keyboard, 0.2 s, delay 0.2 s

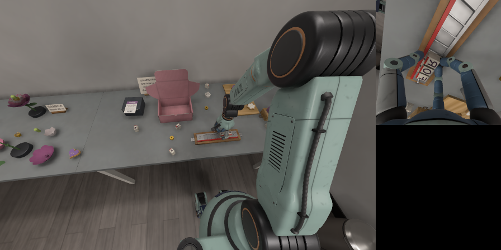R 201 656 372, 1 100 -2, -13 2 99, 27, tips 0 -41 148, 10 7 146, -10 6 146. Base. Head -6 57. Camera 700, 0 84 54, 100 0 0

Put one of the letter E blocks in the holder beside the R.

> r9
